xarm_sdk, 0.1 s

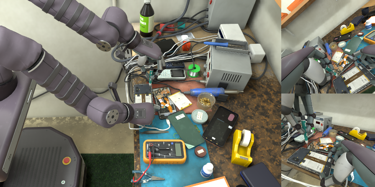R 637 15 797, 5 50 -86, 100 0 6, 36, tips 16 7 134, 15 81 134, 7 35 80, -9 32 70, -22 32 62. L 668 111 896, 7 -4 -100, -100 4 -7, 3, tips 15 -33 139, 24 -49 140, 7 -54 141, -9 -29 61, -22 -33 54. Camera 604 -506 1549, 3 63 -78, 100 -4 1
right.set_servo_cartesian([637.3, 14.9, 797.0, 175.8, -29.9, 92.4])
right.set_gripper_position(268)
right.move_thumb(16.0, 6.7, 133.6)
right.move_index(15.1, 80.5, 134.5)
right.move_middle(6.8, 34.7, 79.9)
right.move_ring(-8.9, 32.1, 70.0)
right.move_little(-22.4, 32.0, 62.0)
left.set_servo_cartesian([668.4, 110.5, 895.9, -176.1, -2.2, -92.7])
left.set_gripper_position(23)
left.move_thumb(15.0, -33.2, 139.0)
left.move_index(23.7, -49.0, 139.8)
left.move_middle(6.7, -53.6, 140.7)
left.move_ring(-8.8, -29.1, 61.4)
left.move_little(-22.0, -33.4, 54.1)

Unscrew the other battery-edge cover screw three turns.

right.set_servo_cartesian([637.0, 14.8, 795.9, 175.8, -29.8, 92.4])
right.set_gripper_position(245)
right.move_thumb(14.0, 7.7, 134.6)
right.move_index(14.8, 77.6, 134.1)
right.move_middle(6.9, 34.7, 80.0)
right.move_ring(-8.9, 32.2, 69.4)
right.move_little(-22.4, 32.1, 61.8)
left.set_servo_cartesian([669.2, 110.9, 898.2, -175.5, -2.6, -108.7])
left.set_gripper_position(0)
left.move_thumb(16.0, -40.7, 137.0)
left.move_index(22.5, -46.3, 138.5)
left.move_middle(6.1, -47.6, 138.0)
left.move_ring(-8.8, -29.0, 61.4)
left.move_little(-22.0, -33.2, 54.6)
